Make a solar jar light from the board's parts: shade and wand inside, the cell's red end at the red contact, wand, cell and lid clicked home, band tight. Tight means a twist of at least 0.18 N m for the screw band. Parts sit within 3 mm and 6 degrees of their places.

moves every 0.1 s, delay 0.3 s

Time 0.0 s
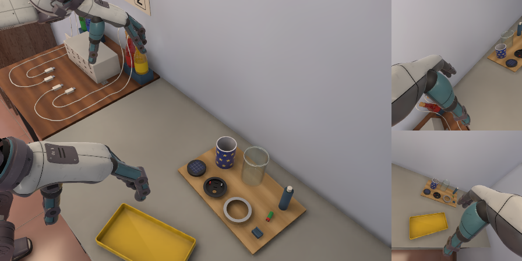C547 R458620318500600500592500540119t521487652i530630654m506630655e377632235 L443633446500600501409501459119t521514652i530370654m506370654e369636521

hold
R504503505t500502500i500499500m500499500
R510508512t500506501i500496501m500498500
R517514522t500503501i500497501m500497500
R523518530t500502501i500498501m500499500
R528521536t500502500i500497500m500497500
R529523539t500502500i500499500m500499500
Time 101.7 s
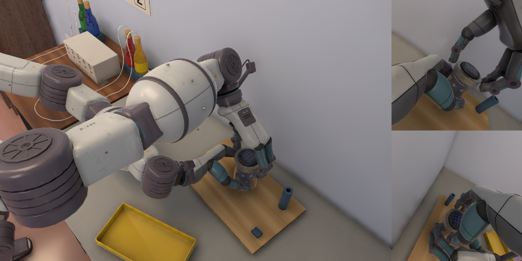C547 R534669381503600500554498416081t522508653i534609655m508608655e442602318 L535689381588542478476500403057t522476653i530400655m506396654e395662441

R501501499500455501500
R499499499501450501500e483504448
R499499499501450500500
R500499499501451500500
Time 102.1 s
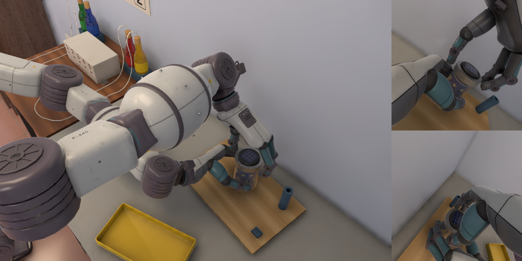C547 R535670381502600499576498435082t521507653i533609655m509610655e440601313 L535689381588542478476500403057t523476653i530400655m506397654e395662441

R500500500501454500500e485499469
R500499499502459500500e488491479
R500498499502464500500
R500498499502466500500
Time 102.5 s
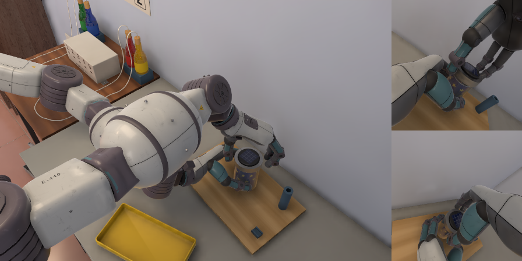C547 R535670381500600499600500501082t521507653i533609655m509610655e434603294 L535689381588542478476500403057t523476653i530400655m506397654e395663441

R500500499502467500500
R501500499501467500500
R501500500501467500500
R501499500501467500500
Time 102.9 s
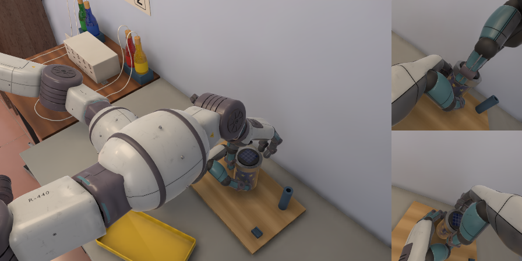C547 R534670381500600499585500552082t521507653i533609655m509610655e431602288 L534689381588542478476500403057t523476653i530400655m506397654e395662441

R501500499501467501500
R501500500501465501500
R500500500501461501500
R500500500500459500500
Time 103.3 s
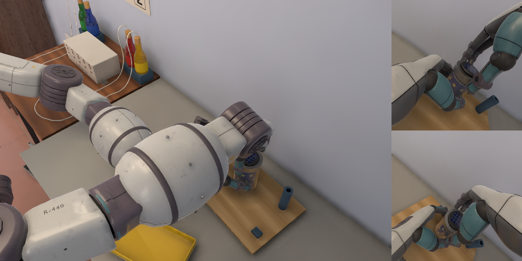C547 R534670380501600499551500586082t521507653i533609655m509610655e433609290 L534689381588542478476500403057t523476653i530400655m506397654e395662441

R500500501500460500500 Lt501477495m500508498
R500501501500461501500
R501501501499468501500t500503500m500497500
R500501502499482501500t500505500i500497500m500495500
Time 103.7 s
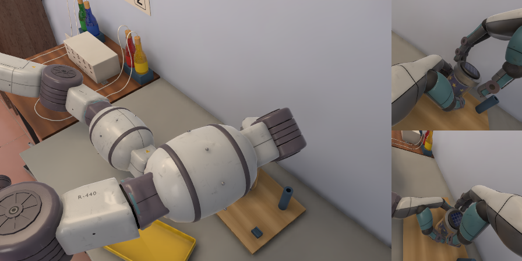C547 R535670380501600501497499600082t521507653i533609655m509610655e439615302 L535689381588542478476500403057t523476653i530400655m506397654e395662441

Rt500505500m500495500
Rt500504500m500495500
R499499499499500500500t500504500i500497500m500495500
Rt500504500m500495500
